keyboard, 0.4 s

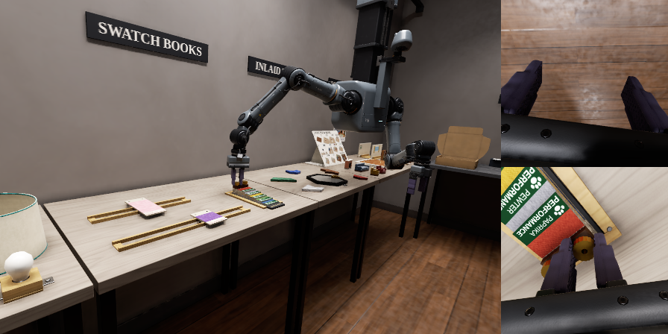R -43 321 1208, 0 100 1, -96 0 -28, 24. L 828 323 1263, 0 100 0, 83 0 55, 94. Base. Camera 382, 1 20 98, 100 -6 0

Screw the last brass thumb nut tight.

R> w1 e48 x11
